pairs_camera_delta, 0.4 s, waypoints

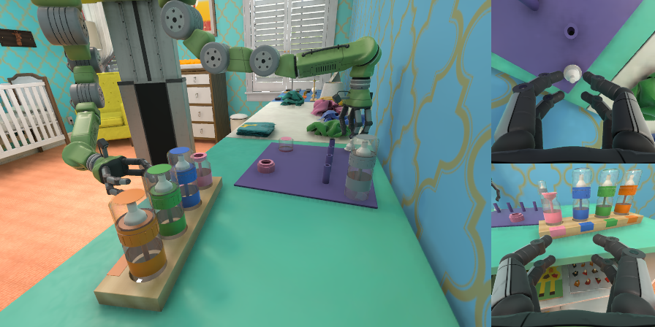R -290 46 633, 89 27 -37, -45 38 -81, 61, tips 19 -39 147, 18 38 146, -18 38 147, -18 -39 147. L 377 -109 818, 4 91 41, -19 -39 90, 28, tips 19 22 147, 18 -22 147, -18 -22 147, -18 22 146. Base. Camera 322, -5 -91 -40

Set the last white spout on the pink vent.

R: position x=+0 y=+0 z=+0 rotation rx=+0.0 ry=+0.0 rz=+0.0 grip=+1 thumb thumb_x=+0 thumb_y=+0 thumb_z=+0 index index_x=+0 index_y=+1 index_z=+0 middle middle_x=+0 middle_y=+0 middle_z=+0 ring ring_x=+0 ring_y=-1 ring_z=+0 | L: position x=+1 y=+25 z=+10 rotation rx=-0.2 ry=+0.2 rz=-0.3 grip=-1 thumb thumb_x=+0 thumb_y=+1 thumb_z=+0 index index_x=+0 index_y=+0 index_z=+0 middle middle_x=+0 middle_y=+0 middle_z=+0 ring ring_x=+0 ring_y=+0 ring_z=+0 | base forward=+0 left=+0 turn_left=+0.0
